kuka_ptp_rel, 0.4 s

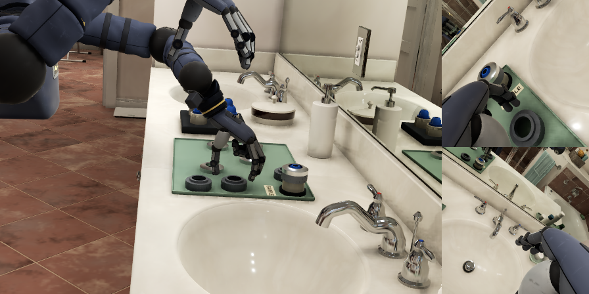R joints 86 88 -40 119 -92 103 -141, 391 -420 335, 0 0 -100, 98 -20 0, 96, tips 15 -12 123, 21 106 124, 4 106 125, -13 107 122, -28 104 102. L joints 80 0 -93 88 45 -74 74, 516 -152 41, 0 0 -100, -94 35 0, 64, tips 15 -7 125, 24 -86 125, 7 -86 126, -10 -41 66, -21 -39 60. Torso joints 710. Base. Camera 202 -1426 497, 20 93 -29, 98 -19 8

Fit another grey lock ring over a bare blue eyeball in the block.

L: PTP_REL {A1 -1.73, A2 -0.17, A3 -1.06, A4 -0.78, A5 -1.81, A6 1.16, A7 0.48}
L: GRIP(64.1)
